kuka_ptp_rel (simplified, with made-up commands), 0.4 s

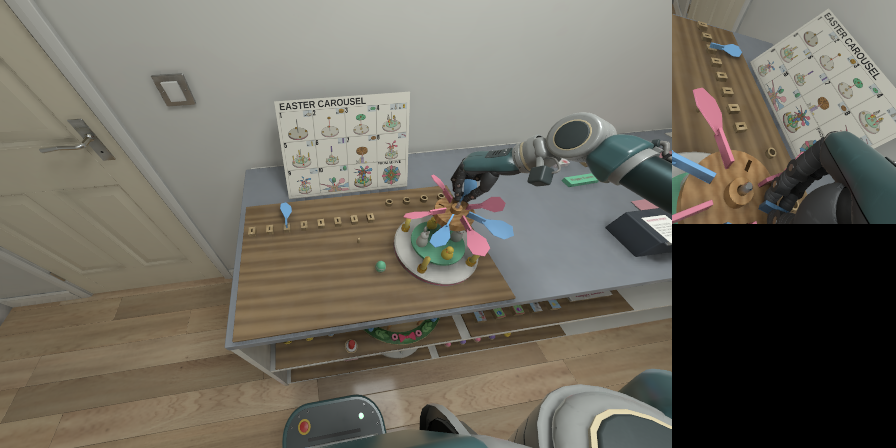R joints 71 86 -73 98 111 -55 -36, 497 -378 195, 2 3 -100, 76 65 4, 1, tips 13 37 125, 24 53 126, 6 54 126, -10 42 57, -22 41 52. Torso joints 754. Base. Camera 127 -18 619, 61 -9 -79, -15 -99 0

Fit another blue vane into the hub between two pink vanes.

PTP_REL {A1 0.02, A2 0.00, A3 -0.03, A4 -0.03, A5 0.04, A6 0.00, A7 -0.05}
GRIP(10.3)
SET_thumb({thumb_x 0.1, thumb_y -5.9, thumb_z 0.3})
SET_index({index_x 0.0, index_y 7.8, index_z 0.2})
SET_middle({middle_x 0.1, middle_y 6.7, middle_z 0.3})
SET_ring({ring_x 0.0, ring_y -0.6, ring_z 1.1})
